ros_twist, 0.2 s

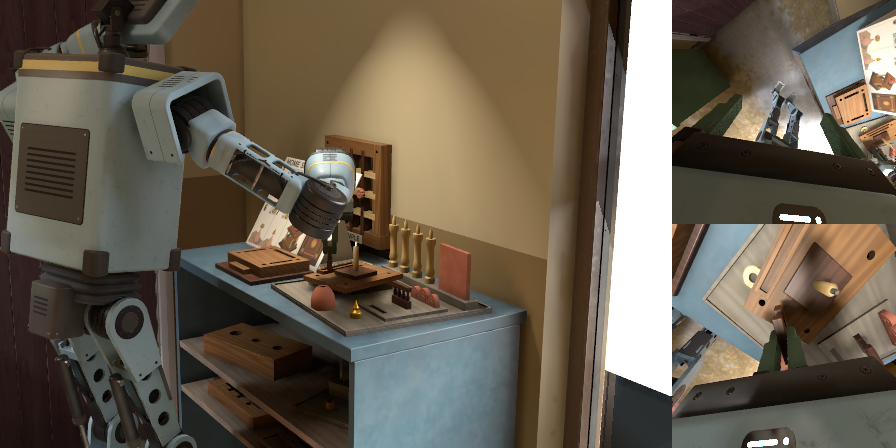R 343 -371 119, 0 -1 -100, 59 -81 1, 10. L 334 293 421, 0 0 -100, 46 -89 0, 110. Base. Camera -1262 -1600 610, 78 59 -21, 60 -80 0

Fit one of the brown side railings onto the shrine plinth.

right_twist: {linear: {x: 0.069, y: 0.225, z: 0.012}, angular: {x: 0.01, y: 0.00, z: -0.65}}
right_gripper: {position: 0.000}
left_twist: {linear: {x: 0.000, y: 0.000, z: 0.000}, angular: {x: 0.00, y: 0.00, z: 0.00}}
left_gripper: {position: 0.110}
cmd_vel: {linear: {x: 0.000, y: 0.000}, angular: {z: 0.00}}
